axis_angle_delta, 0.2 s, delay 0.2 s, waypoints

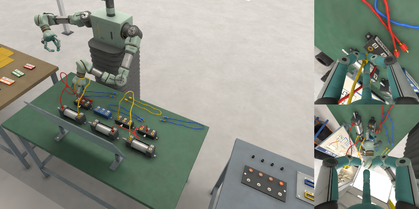R 417 -211 351, 31 70 -64, -91 41 0, 28, tips 0 -22 133, 19 11 132, -18 11 132. L 514 -11 98, 39 -12 -91, -89 23 -40, 8, tips 0 9 144, 10 -5 145, -14 -8 146. Base. Camera 1329 1013 1234, -64 -28 -71, -46 89 6

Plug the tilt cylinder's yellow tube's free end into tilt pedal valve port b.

right position: -0.1 0.0 0.0; gripper: 2.8; thumb: 0.0 0.0 -0.1; index: 0.0 0.0 0.0; middle: 0.0 0.0 0.0
left position: 0.4 0.0 -0.1; rotation: -0.45 -0.27 -0.85 0.5; gripper: 2.3; thumb: 0.0 -2.2 -1.6; index: -3.1 1.7 -2.7; middle: 3.3 1.9 -2.6
base: 0.0 -0.1 0.0
